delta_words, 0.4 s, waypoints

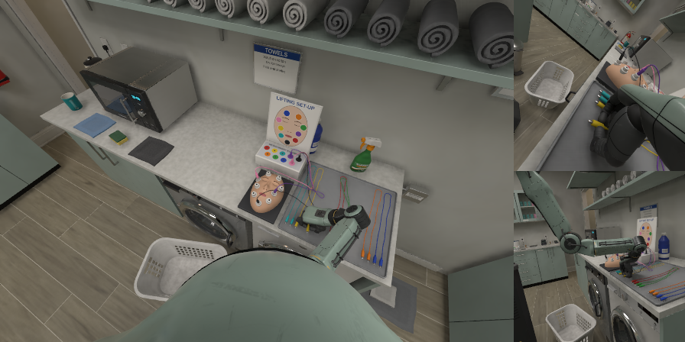R 230 911 374, -2 100 5, -87 -4 50, 0, tips 22 42 128, 25 69 129, 8 52 87, -13 49 77. Base. Camera 911, 0 80 61, 100 0 0

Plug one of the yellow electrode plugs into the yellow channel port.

R up 16 tipaway 0 open 1t500503499i500497499m500500495r500500496 B500500500
